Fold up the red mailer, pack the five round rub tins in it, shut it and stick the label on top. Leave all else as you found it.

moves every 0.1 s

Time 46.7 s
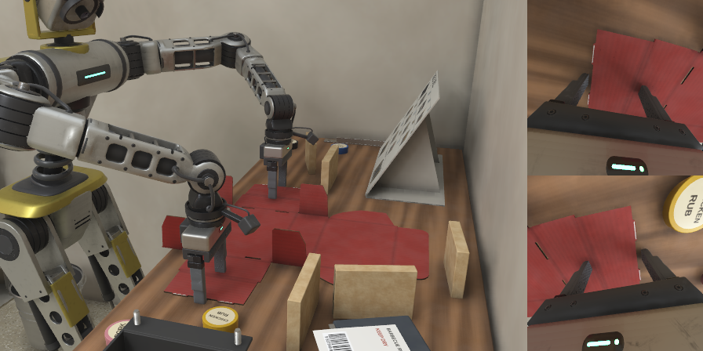C520 R476631452502600505473505404089e409550434 L508631566499600495473495404090e478549628

hold
L500501500
hold
R501500503 L499501497
R501500507 L498501494499500500500
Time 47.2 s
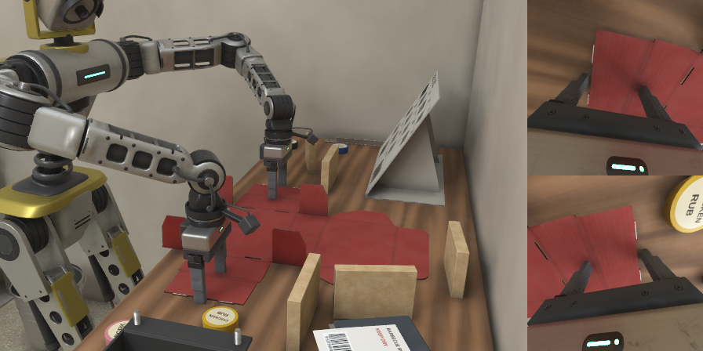C520 R476631453502600505473505404089e409550434 L508631565499600495473495404091e478549628

R502500509 L497501492
R502500507 L497501492
hold
L498500494
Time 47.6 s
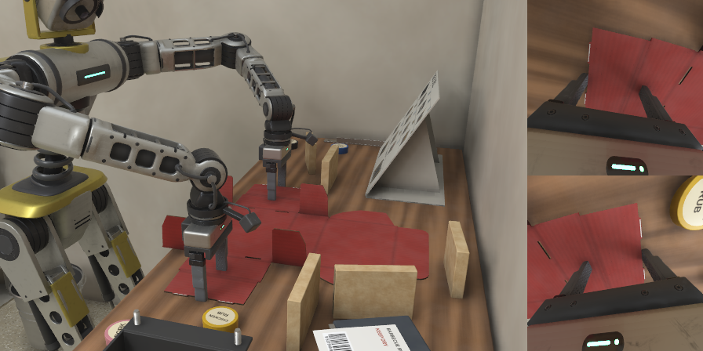C520 R476631455501600504473504404090e410550435 L507631564500600496473496404092e479549627

R502494504500500500500 L498494493499501500500
R502486505498500500500 L497486493500501500500e501490495
R503478510497499501500e504485504 L497478490502500499500
R504473515496499501500e508482507 L495472485504500499500
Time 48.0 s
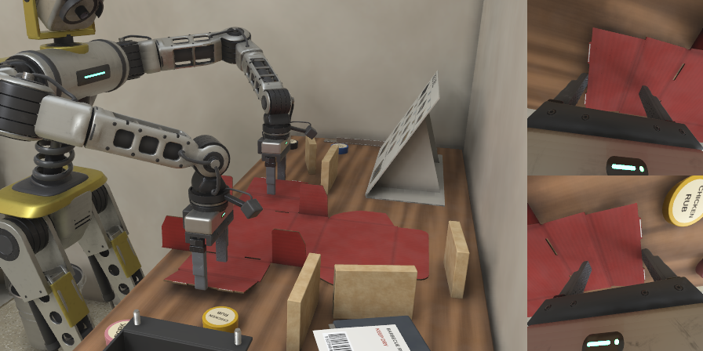C520 R476625456500600499473499404090e411547435 L507625563501600501473501404092e479545625

R506474522497500501500e510483509 L493472478503500499500
R507478527498500501500 L492477473501500500500
R508485528501499500500 L492484472
R507489521502500499500 L495489478498500500500
